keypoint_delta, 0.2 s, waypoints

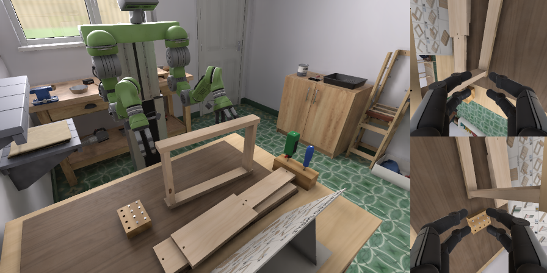R -226 471 672, 29 84 -45, 30 -53 -79, 32, tips 18 -26 145, 18 21 147, -18 23 146, -18 -23 146. L 106 473 856, 28 85 -46, -53 53 66, 30, tips 18 25 146, 18 -21 148, -18 -22 147, -18 23 146. Base. Camera 700, -1 52 86, 100 1 0

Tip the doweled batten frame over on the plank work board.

R504518506524497496500466461t500492501i500513501m500511500r500488501 L502519495494495473534464479t500507500i500489500m500488500r500510500 B500500500
